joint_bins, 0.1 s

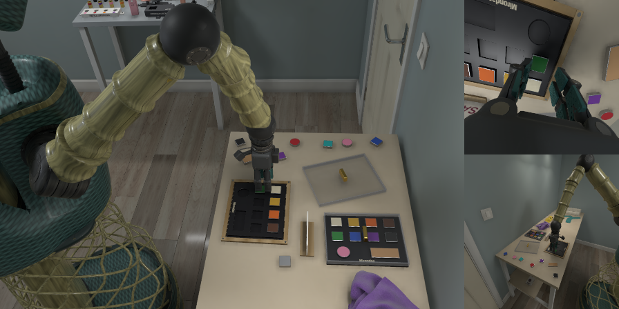R joints 141 22 6 122 -50 -27 75, 608 -289 51, 0 0 -100, 61 79 0, 45. Torso joints 578. Base. Camera 132 -1164 1136, 29 66 -69, 88 -47 -9

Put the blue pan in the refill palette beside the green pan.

124 129 132 117 134 121 128 101 128 128 128 128
